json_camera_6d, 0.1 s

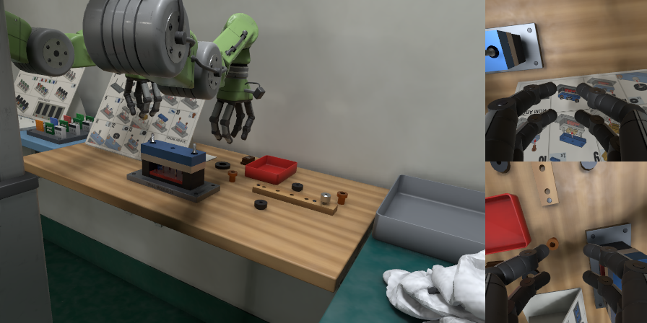R -28 -69 975, -8 94 32, -64 20 -74, 38, tips 19 -27 146, 18 28 147, -18 28 147, -18 -28 147. L -290 -146 1082, -7 95 32, -78 -25 58, 22, tips 18 19 147, 18 -19 147, -18 -18 147, -18 19 147. Base. Camera 388, 7 -95 -32
{"right": {"position": [-0.028, -0.069, 0.975], "rotation": [0.761, 0.262, -0.594, -0.645, 0.197, -0.739], "gripper": 0.038, "thumb": [0.019, -0.027, 0.146], "index": [0.018, 0.028, 0.147], "middle": [-0.018, 0.028, 0.147], "ring": [-0.018, -0.028, 0.147]}, "left": {"position": [-0.290, -0.146, 1.082], "rotation": [-0.624, 0.208, -0.753, -0.779, -0.249, 0.576], "gripper": 0.022, "thumb": [0.018, 0.019, 0.147], "index": [0.018, -0.019, 0.147], "middle": [-0.018, -0.018, 0.147], "ring": [-0.018, 0.019, 0.147]}, "base": [0.000, 0.000, 0.000]}

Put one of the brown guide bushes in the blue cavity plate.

{"right": {"position": [0.023, -0.053, 0.966], "rotation": [0.761, 0.258, -0.595, -0.645, 0.198, -0.738], "gripper": 0.026, "thumb": [0.019, -0.024, 0.146], "index": [0.018, 0.022, 0.146], "middle": [-0.018, 0.022, 0.146], "ring": [-0.018, -0.022, 0.146]}, "left": {"position": [-0.290, -0.146, 1.081], "rotation": [-0.624, 0.209, -0.753, -0.779, -0.250, 0.575], "gripper": 0.023, "thumb": [0.018, 0.019, 0.147], "index": [0.018, -0.020, 0.147], "middle": [-0.018, -0.019, 0.147], "ring": [-0.018, 0.019, 0.147]}, "base": [0.000, 0.000, 0.000]}
